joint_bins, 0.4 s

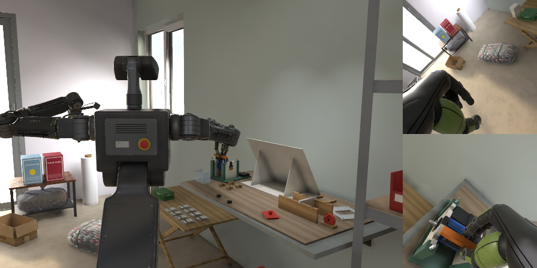R joints 71 43 -65 68 36 -85 75, 632 -410 158, 1 -1 -100, 59 -81 1, 8, tips 15 33 124, 23 55 125, 6 57 126, -10 43 56, -22 42 51. L joints 86 88 -56 144 78 -97 71, 330 329 309, 0 1 -100, -94 -34 -1, 9, tips 15 -29 124, 15 -64 125, 7 -44 74, -10 -40 66, -22 -39 60. Torso joints 422. Base. Camera -1374 -224 571, 99 -3 -14, -3 -100 0

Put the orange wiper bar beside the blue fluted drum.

125 127 127 127 125 131 130 0 128 128 128 128 128 128 128 128 128 128 128 128 128 128 128 128 128 128 128 128 128 128 25 128 128 128 128 128 128 128 128 128 128 128 128 128 128 128 128 128 128 128
